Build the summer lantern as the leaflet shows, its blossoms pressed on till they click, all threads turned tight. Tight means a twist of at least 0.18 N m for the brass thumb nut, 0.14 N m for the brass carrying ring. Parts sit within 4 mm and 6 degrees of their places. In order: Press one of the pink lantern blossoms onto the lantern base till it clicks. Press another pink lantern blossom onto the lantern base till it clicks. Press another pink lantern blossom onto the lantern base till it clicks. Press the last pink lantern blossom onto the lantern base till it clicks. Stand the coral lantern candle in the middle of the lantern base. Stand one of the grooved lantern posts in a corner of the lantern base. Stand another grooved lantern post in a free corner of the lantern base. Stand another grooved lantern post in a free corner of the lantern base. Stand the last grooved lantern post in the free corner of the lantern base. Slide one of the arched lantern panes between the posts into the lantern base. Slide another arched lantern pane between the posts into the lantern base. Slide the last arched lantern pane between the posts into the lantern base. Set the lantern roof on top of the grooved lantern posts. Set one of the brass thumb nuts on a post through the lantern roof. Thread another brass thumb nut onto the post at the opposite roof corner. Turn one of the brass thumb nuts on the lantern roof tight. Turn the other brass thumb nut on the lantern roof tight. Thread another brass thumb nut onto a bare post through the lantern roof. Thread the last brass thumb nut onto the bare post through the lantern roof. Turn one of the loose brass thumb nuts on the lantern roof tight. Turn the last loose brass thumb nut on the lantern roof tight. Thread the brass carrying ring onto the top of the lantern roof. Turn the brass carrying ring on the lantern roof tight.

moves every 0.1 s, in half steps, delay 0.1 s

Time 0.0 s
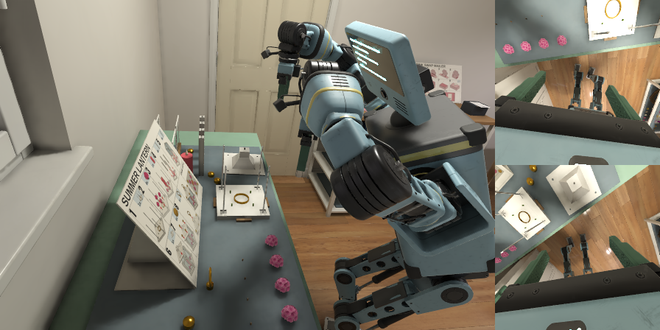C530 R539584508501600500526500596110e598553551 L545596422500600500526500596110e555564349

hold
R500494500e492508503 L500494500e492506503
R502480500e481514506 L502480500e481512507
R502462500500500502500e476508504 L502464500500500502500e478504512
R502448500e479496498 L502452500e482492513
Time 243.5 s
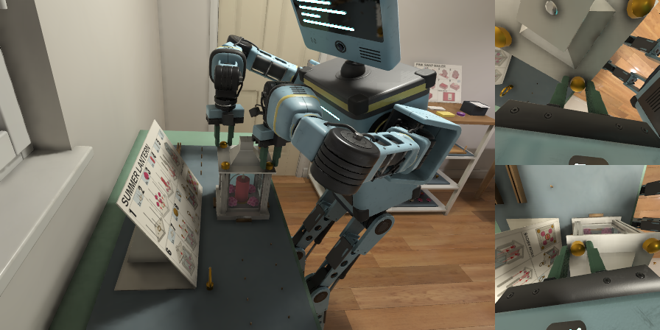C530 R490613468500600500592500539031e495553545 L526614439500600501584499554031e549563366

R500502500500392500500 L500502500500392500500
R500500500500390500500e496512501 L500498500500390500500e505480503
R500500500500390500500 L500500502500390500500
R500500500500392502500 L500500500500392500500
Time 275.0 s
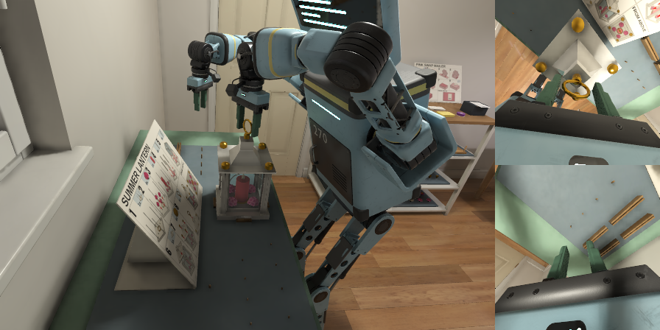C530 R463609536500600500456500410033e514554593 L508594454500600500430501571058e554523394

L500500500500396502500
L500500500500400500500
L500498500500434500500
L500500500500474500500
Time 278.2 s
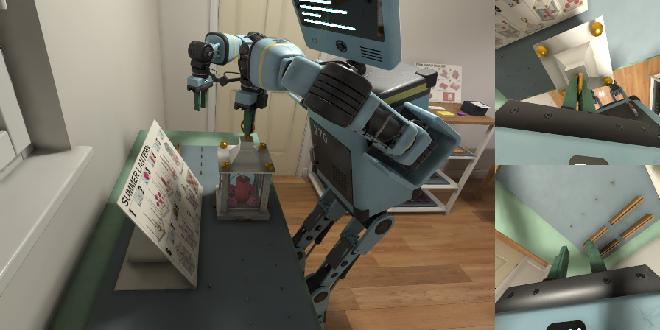C530 R463609536500600500456500410033e514554593 L508594453500600500555500583005e545540386

L497500505500604500500e490516502
L497498505500584500500
L497498505500558500500
L497498505500542500500e495506505
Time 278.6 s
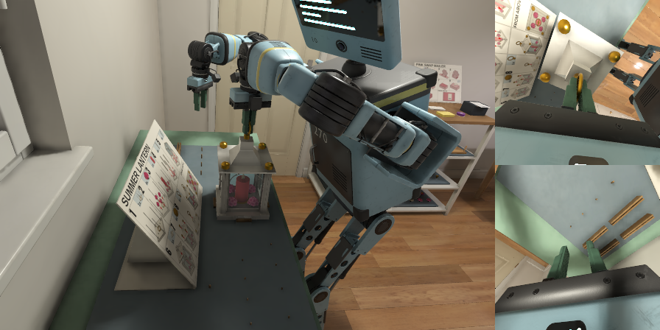C530 R463609536500600500456500410033e514553593 L508594453500600500596500530005e543544385

L497498505500538500500
L499498506500536500500
L499498506500536500500
L499498506500560500500e495508505
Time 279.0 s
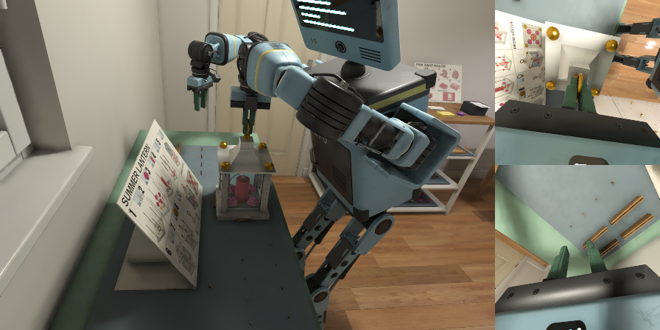C530 R463609536500600500456500410033e514554593 L508594453500600500600500502005e543546385

L499498506500590500500
L499498504500606500500
L501498504500610500500e491518504
L501498504500610500500
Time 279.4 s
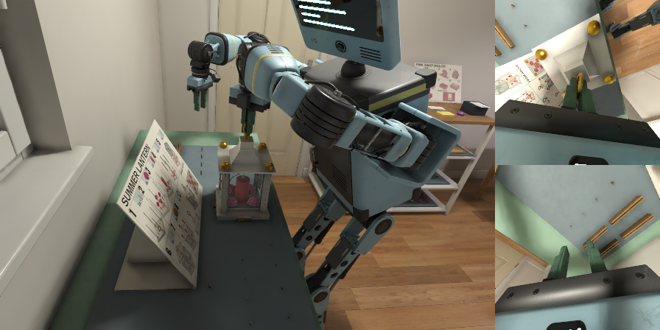C530 R462609536500600500456500410033e514554593 L508594453500600500579500439005e541550384

L501498504500610500500
L503498504500610500500e491518506
L502498502500610500500
L502498502500608500500
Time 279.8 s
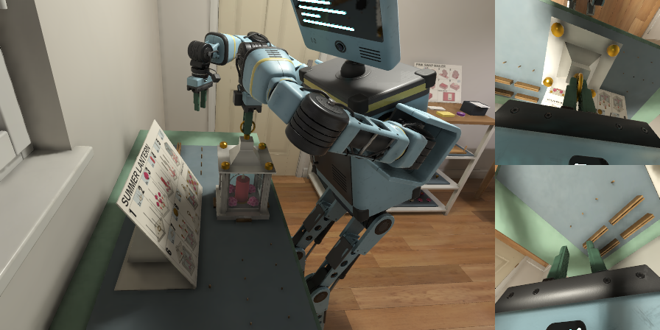C530 R462609536500600500456500410033e514554593 L508594454500600500508500400005e539555385

L502498502500608500500e494514503
L502498500500588500500
L502498500500558500500
L502498498500542500500
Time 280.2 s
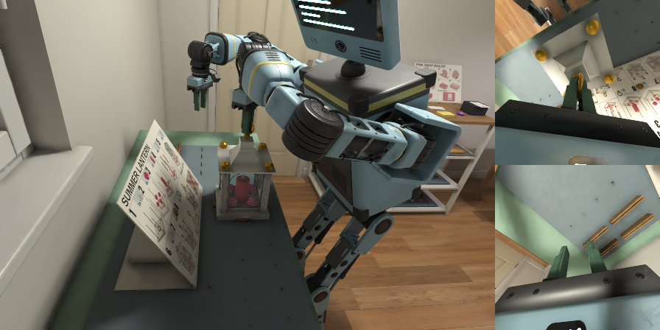C530 R462609536500600500456500410033e514554593 L508594454500600500442500419005e538558386

L502498498500538500500
L502498498500536500500
L502498498500534500500
L502498498500524500500
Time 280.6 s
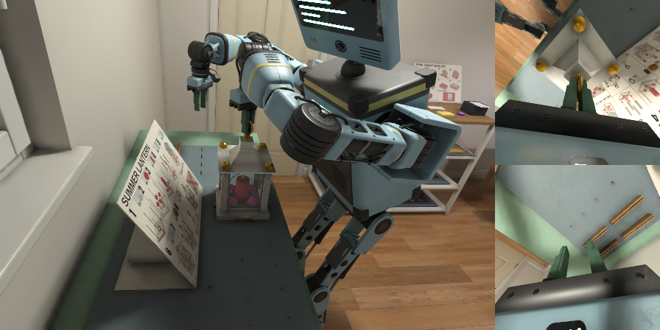C530 R462609536500600500456500410033e514554593 L508594454500600500421500439005e537560386

hold
L502498498500502500500
hold
L500500500
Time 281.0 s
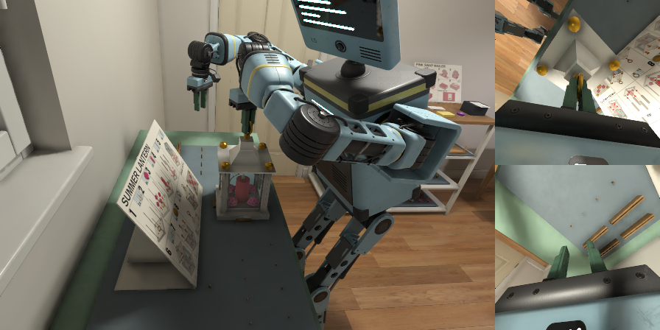C530 R462609536500600500456500410033e514554593 L508594454500600500416500445005e537561386

hold
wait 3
L502500498500492500540
L502498498500484500540e507482495
L502498498500482500540
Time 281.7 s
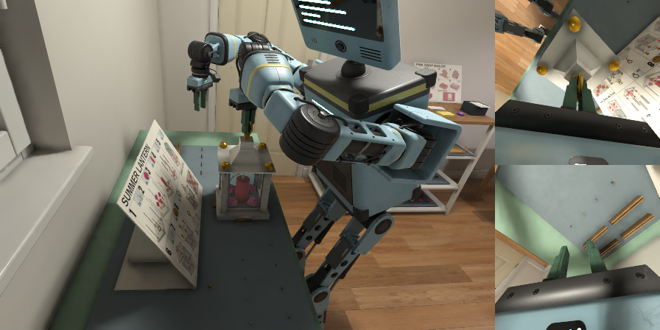C530 R462609536500600500456500410033e514554593 L508594454500600500418500443009e537561386

L500498500500476500534e508478497
L500502500500444500500
L500498500500410500500
L500498500500398500500e508478499
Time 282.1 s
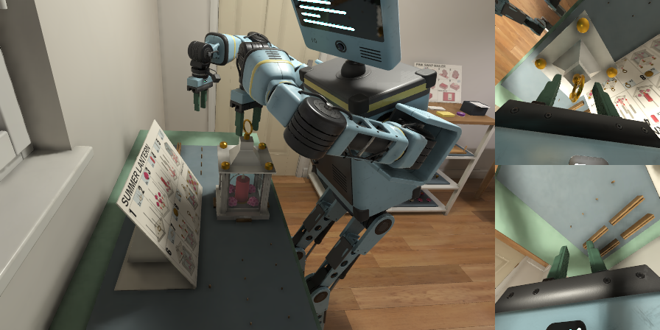C530 R463610536500600500456500410033e514554593 L508594454500600500435500424057e538557385

L500500500500394500500
L500500500500392500500e508476501
L500502500500394500500
L500498500500394502500e510474500
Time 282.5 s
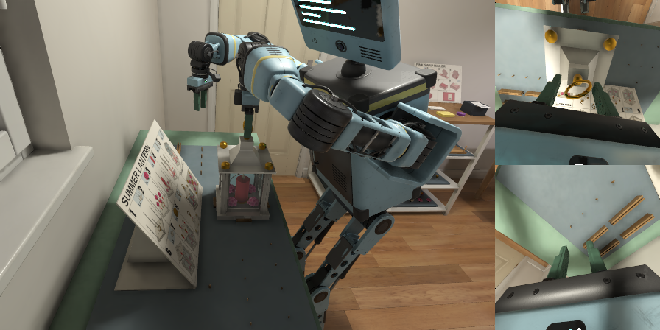C530 R463609536500600500456500410033e514554593 L508594454500600500509500400057e540552385

L500500500500392500500
L500500500500392500500
L500500502500394500500e509474503
L500498500500394500500
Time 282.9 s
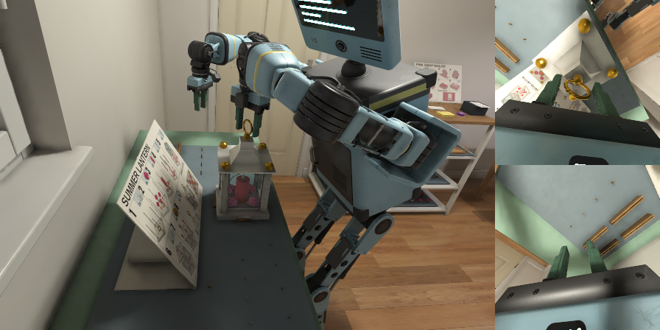C530 R463609536500600500456500410033e514554593 L508594454500600500578500438057e542547385

L500500500500394500500
L500502500500396500500
L500498500500398500500
L500498500500396500500e513472506
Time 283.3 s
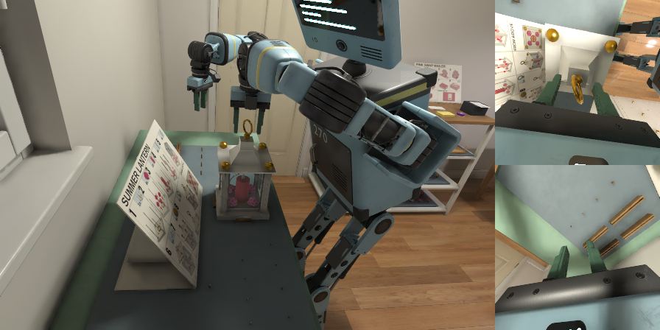C530 R463610536500600500456500410033e514553593 L508594454500600500599500513057e544542386

L500500500500394500500
L500500502500394500500
L500500500500394500500e514472510
L500500500500394500500
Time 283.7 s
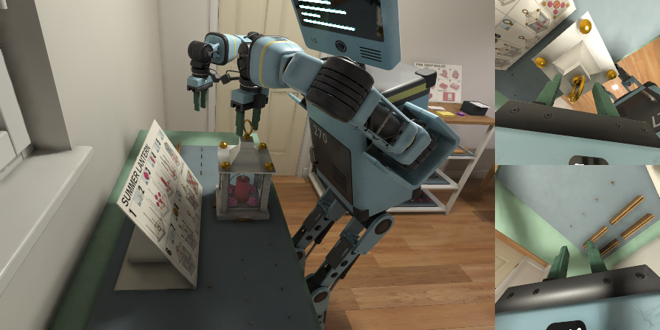C530 R463609536500600500456500410033e514554593 L508594454500600500560500580057e546537387

L500498500500394500500e517466515
L500498500500394500500
L500500502500394500500
L500502500500394500500e519468517
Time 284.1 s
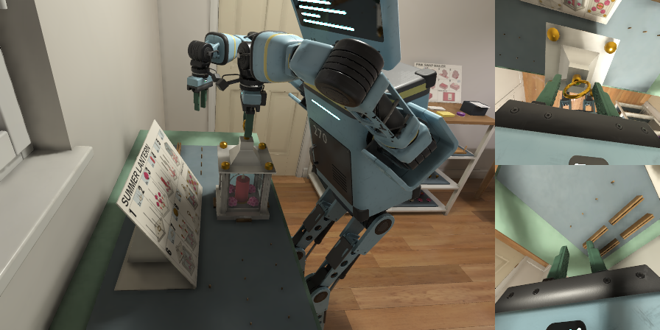C530 R463609536500600500456500410033e514554593 L508594454500600500483500599057e550530390

L500500500500392502500
L500500502500394502500e522466522
L500500502500394500500
L500498500500394500500e523466528
